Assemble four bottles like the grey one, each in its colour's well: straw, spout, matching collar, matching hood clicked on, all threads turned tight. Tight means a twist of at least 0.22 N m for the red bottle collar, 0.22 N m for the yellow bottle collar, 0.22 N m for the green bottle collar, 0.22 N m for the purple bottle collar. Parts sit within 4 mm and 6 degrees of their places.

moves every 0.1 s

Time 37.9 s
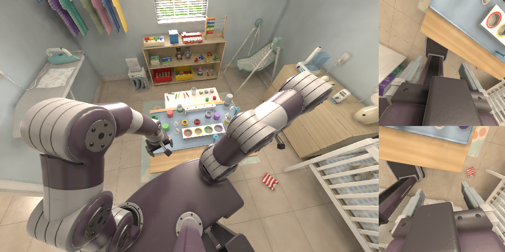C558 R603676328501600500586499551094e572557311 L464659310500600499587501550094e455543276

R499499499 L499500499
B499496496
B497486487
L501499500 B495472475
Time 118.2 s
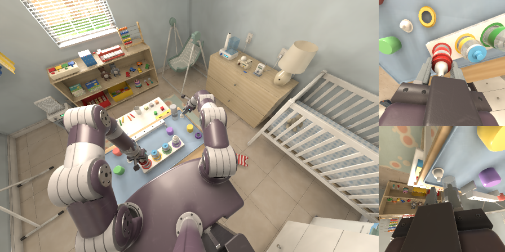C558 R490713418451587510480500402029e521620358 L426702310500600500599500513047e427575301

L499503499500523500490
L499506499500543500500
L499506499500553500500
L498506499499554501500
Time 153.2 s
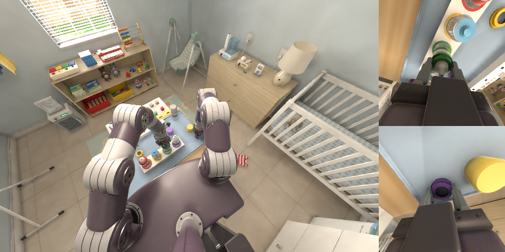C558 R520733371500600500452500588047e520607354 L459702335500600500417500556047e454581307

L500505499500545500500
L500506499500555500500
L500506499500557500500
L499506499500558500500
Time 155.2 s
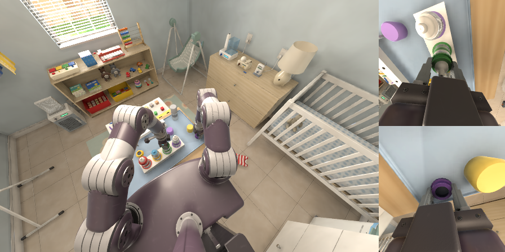C558 R519733371500600500452500588047e520607355 L459703336501600499508499400047e454582308

L498506499501558501500
L498506499501558501500
L499506499502558501500
L499506499501557500500
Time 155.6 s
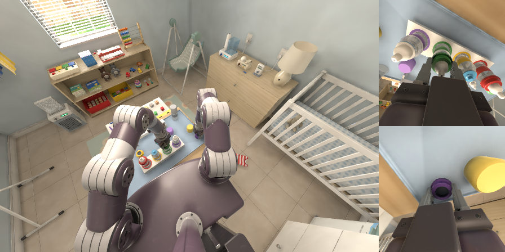C558 R519733371500600500452500588047e520607355 L459703336500600499431499427047e454582307

L499506499501554500500
L499506499501535500500
hold
L499506499500503499500
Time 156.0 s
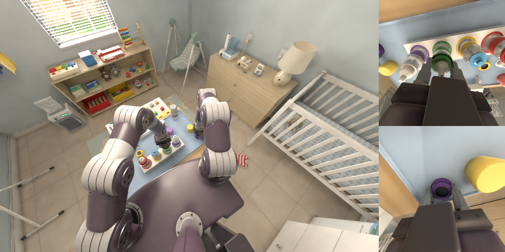C558 R519733371500600500452500588047e520607355 L459703336499600500405499470047e454582307

hold
hold
L499503499
L499501499500500499514
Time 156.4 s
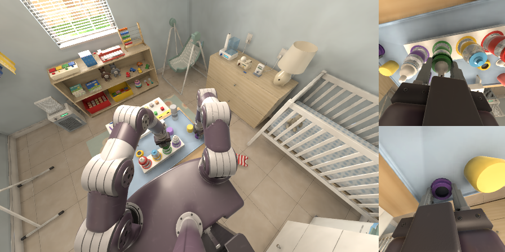C558 R520733371500600500452500588047e520607354 L459703336500600500404500471047e454582307

hold
hold
hold
L499499499500497500500
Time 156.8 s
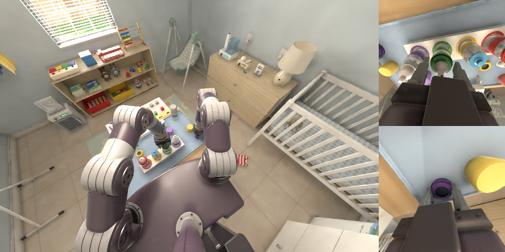C558 R519733371500600500452500588047e520607354 L459703335500600500405500470061e454582307

L499498499500480500500
L500498500500462500500
L500499500500452499500
L500500499500450499500
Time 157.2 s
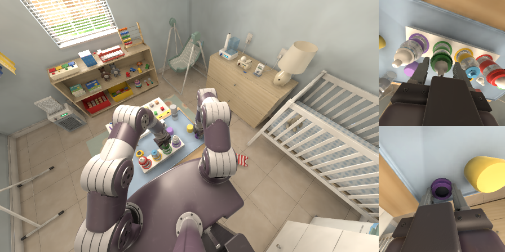C558 R519733371500600500452500588047e520607354 L459703335500600500434500425061e454582307

L499500499500450500500
L499500499500451500500
L499500500500451500500
L499500500500451499500
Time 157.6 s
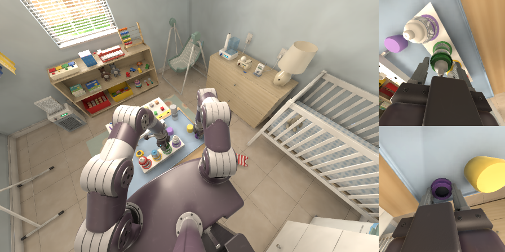C558 R520733371500600500452500588047e520607354 L459703336500600500500500400061e454582307

L499500499500450499500
L499500499500451499500
L500500499500451500500
L500499500500451500500
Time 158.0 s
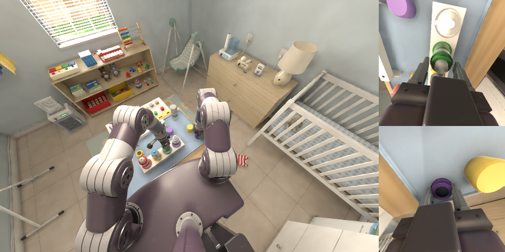C558 R520733371500600500452500588047e520607354 L459703335500600500566500425061e454582307

L500500500500450499500
L499501500500453499460
L499500499500471500460
L499500499500490500460
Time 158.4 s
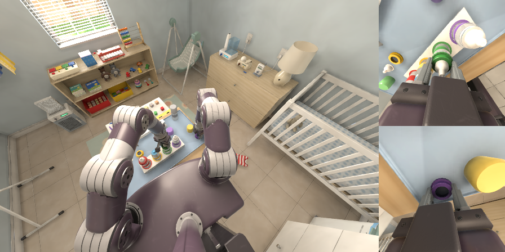C558 R520733371500600500452500588047e520607354 L459703335500600500595500468046e454582307

L499500499500499500490
L499500500500504500490
L499503500500521500490
L500505499500541500500
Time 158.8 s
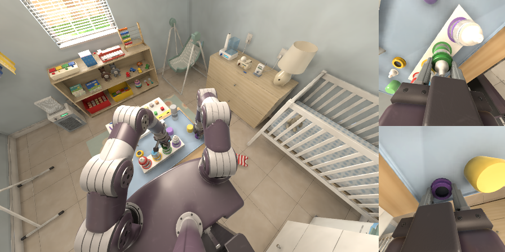C558 R520733371500600500452500588047e520607354 L459703336500600500587500451046e454582307

L500506499500551500500
L500506499500553501500
L499506499500553500500
L499506499500554500500
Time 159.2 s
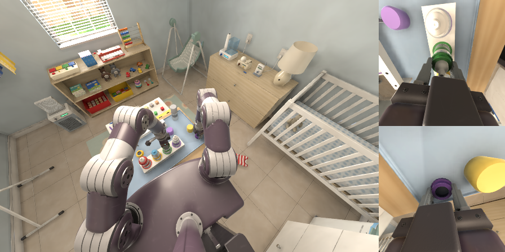C558 R520733371500600500452500588047e520607355 L459703336501600500529499404046e454583307

L499507499501554500500
L500507499501554501500
L499508499500553501500
L499510498500553501500
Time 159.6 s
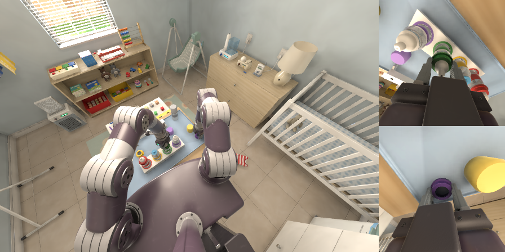C558 R520733371500600500452500588047e520607355 L459703336500600500455500411046e454583307

L499511498500553500500
L500511498500551500500
L499512497500538500500
L499512497500523500500
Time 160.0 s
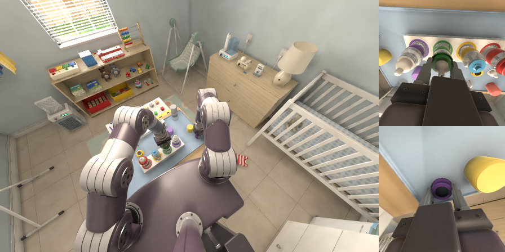C558 R520733371500600500452500588047e520607355 L459703337500600501412500453046e454583307

L499512497500511500500
hold
hold
L499514497499502500500
L499516497499503500500
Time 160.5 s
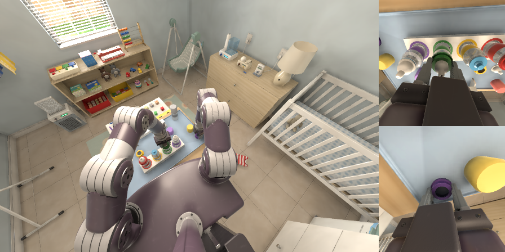C558 R520733371500600500452499588047e520607355 L459703337500600501409500458046e454583307

L499517497499507500500
L499517497499511500500
R499501501 L499500501500498500500
hold
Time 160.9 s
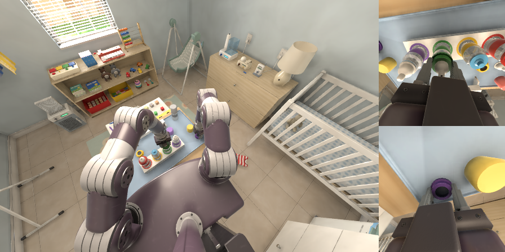C558 R520733371500600500452500588047e520607355 L459703337500600501408500462046e454583307

hold
hold
hold
R499491501 L499500501500500500515
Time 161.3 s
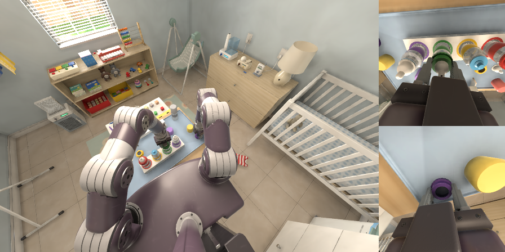C558 R520732371500600500452500588047e520607354 L459703337500600500409500459046e454583307

R498480500500498500500
R493466497500491500500
R487457493500482500500 L499498498
R480453489500475500500 L498490497
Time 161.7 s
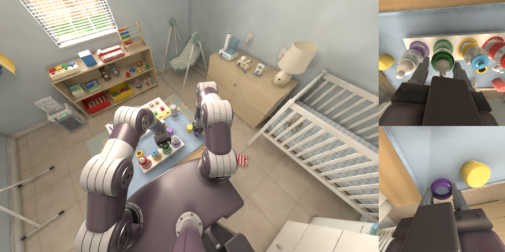C558 R517720370500600501441499581047e518594351 L459703336499600500409500459061e454583306

R474455485499472500500 L497480498501499499500
R468458483499470500500 L492469499501490499500
R465462482500470500500 L484464498500480500511
R461465481500470500500 L472469498499472500500
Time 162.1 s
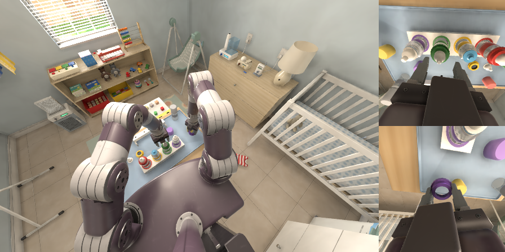C558 R505702364500600501413499550047e509577344 L455692336500600501415501447073e451573303

R459468480499470500500 L460480498499466500500
R457469479499470500500 L453492498500463500500
R457472479499471501500 L451501498500463500500
R460477480499473501500 L451508497500462500500
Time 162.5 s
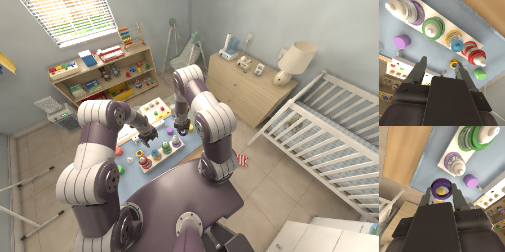C558 R488689356500600501400500510047e498566333 L438687336500600501452501412072e440569301

R464485482499477501500 L451512497500462500500
R474497488500485500500 L452515498500462500500
R484506493500492500500 L452516498500463500500
R493507497 L452517498500463500500
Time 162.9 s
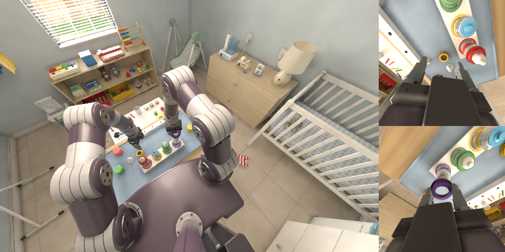C558 R477687351500600501401500486047e492565328 L419692335501600500505500400072e426575302

L452517498500463500500
L453516498500462500500
L452516497500462500500
L452516497500463501500
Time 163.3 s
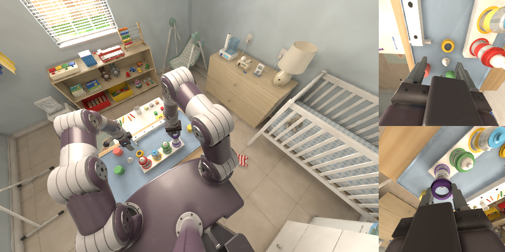C558 R477688350500600500401500486047e492565328 L402698335501600500550500413072e413583301

L452517497500462501500
L453517498500463501500
L454518498500463500500
L455518497501464500500
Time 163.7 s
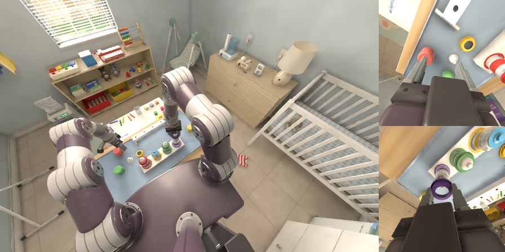C558 R477688350500600500401500486047e492565328 L380706334501600500591499457072e402594299

L458518497501466501500
L468517498500474501500
L479514499500483501500
L490509499500492501500
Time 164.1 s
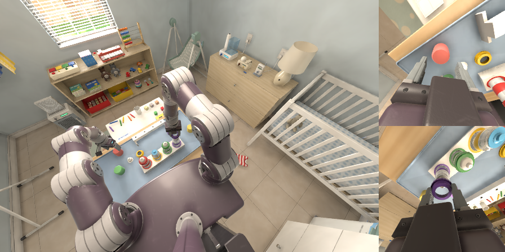C558 R477688351500600500401500486047e492565329 L367713334501600500600499495072e396605297

L496504499
hold
L499500499501500500500
hold
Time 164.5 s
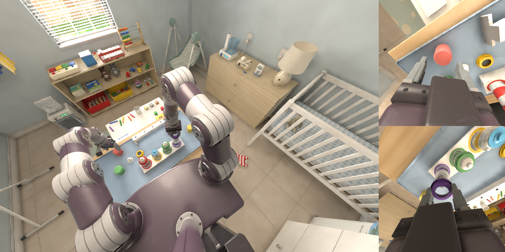C558 R477688351500600500401500486047e492565329 L366714334500600500600500497072e395606296

hold
hold
R499509500 L501508500
R498518501 L502517501
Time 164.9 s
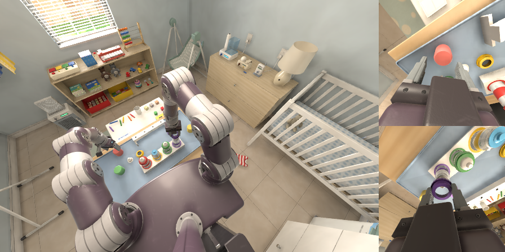C558 R477689351500600500401500486047e491567329 L366715334500600501600500497072e395607297

R498522501 L502527501
R499520500 L501531501
R499516500 L500527499
R500513499 L500519498
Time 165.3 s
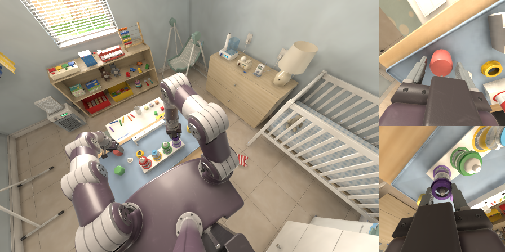C558 R476698351500600500401500486047e489574332 L367727334501600500600499497072e396619296

R499511499 L499510499
R499509499
R499505499
hold
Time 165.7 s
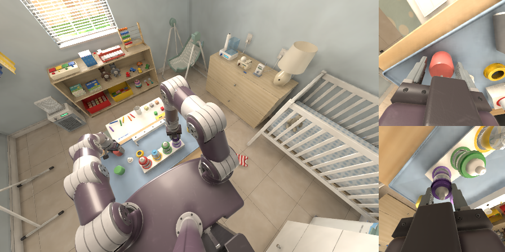C558 R476701351500600500401500486047e488577334 L367729335500600501600500497072e396622296

L500500499500499500478
hold
L499500500500500500500
hold
